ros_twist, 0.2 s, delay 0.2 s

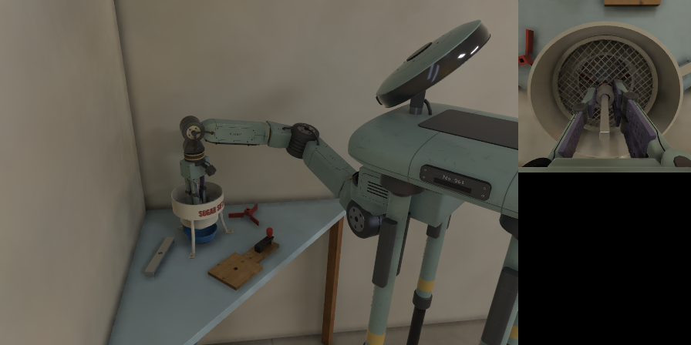R 750 205 155, 0 0 -100, -11 99 0, 24. Base. Camera -229 868 800, 65 -63 -43, -70 -72 -1

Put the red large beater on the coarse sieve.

twist: {linear: {x: 0.000, y: 0.000, z: 0.000}, angular: {x: 0.00, y: 0.00, z: 0.00}}
gripper: {position: 0.044}
cmd_vel: {linear: {x: 0.000, y: 0.000}, angular: {z: 0.00}}
